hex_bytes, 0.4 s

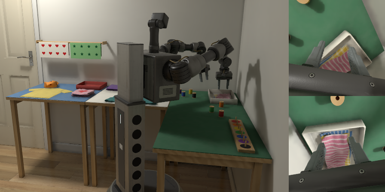R 590 436 1973, 8 97 23, -99 6 9, 50. L 514 434 2274, 20 97 15, 86 -25 44, 49. Base. Camera 1332, 0 25 97, 100 -1 0

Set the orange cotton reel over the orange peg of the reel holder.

9818618317B49587728C39596A78489257E95BC8D0800800800
